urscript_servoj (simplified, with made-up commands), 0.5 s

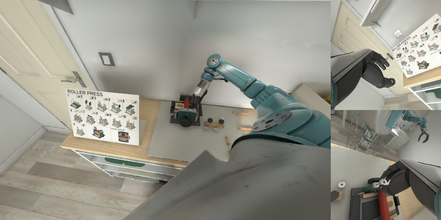R joints 23 67 -10 82 -76 102 87, 352 -455 1071, 0 0 -100, -12 99 0, 16, tips 15 31 124, 24 62 125, 7 62 125. L joints -1 65 9 131 60 -45 14, 449 294 1184, 43 -20 -88, -80 37 -47, 40, tips 15 -19 124, 24 -75 125, 6 -74 125. Torso joints 446. Base. Head -36 47. Camera 94 -47 1503, 55 -40 -73, -59 -81 0
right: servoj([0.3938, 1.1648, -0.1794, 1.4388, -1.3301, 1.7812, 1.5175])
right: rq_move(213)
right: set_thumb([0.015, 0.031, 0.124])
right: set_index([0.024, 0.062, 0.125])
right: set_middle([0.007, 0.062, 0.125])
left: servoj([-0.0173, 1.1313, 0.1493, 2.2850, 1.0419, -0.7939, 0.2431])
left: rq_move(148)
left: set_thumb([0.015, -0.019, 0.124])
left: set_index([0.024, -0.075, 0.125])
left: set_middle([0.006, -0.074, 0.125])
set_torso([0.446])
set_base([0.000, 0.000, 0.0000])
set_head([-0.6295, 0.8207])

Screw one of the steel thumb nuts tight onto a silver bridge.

right: servoj([0.4186, 1.1510, -0.2301, 1.4304, -1.3371, 1.7778, 1.4768])
right: rq_move(252)
right: set_thumb([0.016, 0.047, 0.119])
right: set_index([0.022, 0.053, 0.123])
right: set_middle([0.006, 0.054, 0.122])
left: servoj([-0.0157, 1.1331, 0.1509, 2.2852, 1.0452, -0.7944, 0.2434])
left: rq_move(149)
left: set_thumb([0.015, -0.019, 0.125])
left: set_index([0.024, -0.074, 0.126])
left: set_middle([0.007, -0.074, 0.125])
set_base([0.000, 0.000, -0.0005])
